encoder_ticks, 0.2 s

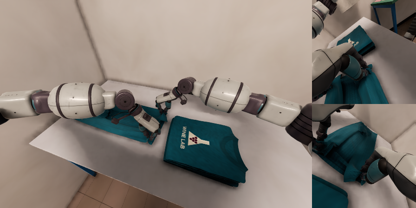R joints 105 34 -88 96 93 -49 -26, 716 42 40, 0 3 -100, 15 99 3, 0, tips 21 45 153, 31 62 155, 7 61 153. L joints 106 57 -94 123 101 -50 -42, 518 85 41, -1 -3 -100, 16 99 -3, 0, tips 21 -43 153, 31 -62 155, 4 -62 154. Torso joints 405. Base. Head 9 43. Camera 229 12 561, 72 11 -68, 15 -99 0
3242,2440,1052,3141,3109,1486,1753,0,21,45,153,31,62,155,7,61,153,3258,2693,976,3448,3195,1480,1567,0,21,-43,153,31,-62,155,4,-62,154,405,0,0,2048,2145,2537

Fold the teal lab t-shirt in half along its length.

3243,2452,1070,3150,3123,1484,1744,0,26,80,138,28,37,143,7,53,148,3278,2688,981,3461,3183,1460,1607,0,25,-79,137,28,-38,143,6,-52,149,405,0,0,2048,2144,2538
